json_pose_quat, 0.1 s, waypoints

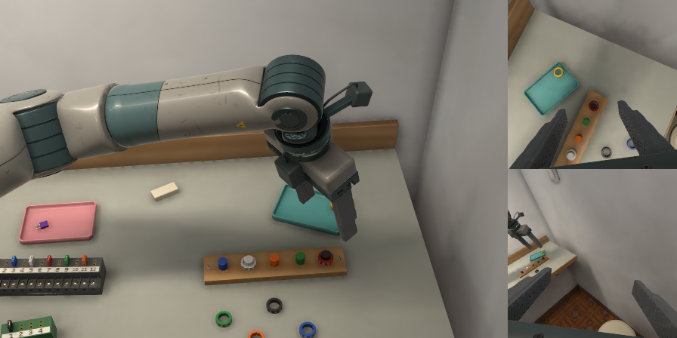R 592 -71 337, 38 82 -43, 74 -55 -39, 128. L 531 672 128, 19 18 -97, 68 -73 0, 80. Camera 511 0 877, -9 71 -70, 99 10 -2
{"right": {"position": [0.592, -0.071, 0.337], "rotation": [0.378, -0.796, -0.286, -0.377], "gripper": 0.128}, "left": {"position": [0.531, 0.672, 0.128], "rotation": [0.048, -0.923, -0.362, -0.123], "gripper": 0.080}}

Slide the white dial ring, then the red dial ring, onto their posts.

{"done": true}
